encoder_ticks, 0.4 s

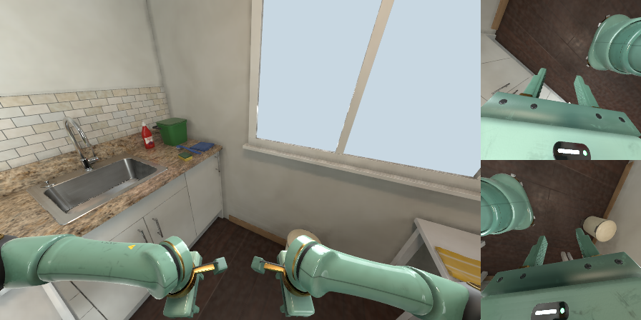R joints 52 36 -70 131 90 -123 35, 344 -110 215, 21 8 -98, 98 0 21, 57. L joints 73 40 -94 132 86 -101 35, 342 114 215, 21 -9 -97, -98 0 -21, 56. Torso joints 406. Base. Head 0 28. Camera 135 0 716, 88 0 -47, 0 -100 0
2635,2461,1247,3539,3075,645,2443,57,2883,2505,983,3550,3024,900,2441,56,406,0,0,2048,2049,2366

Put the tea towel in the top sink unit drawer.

2634,2463,1248,3538,3074,647,2439,57,2883,2503,983,3548,3026,899,2441,56,406,9,1,1979,2049,2368
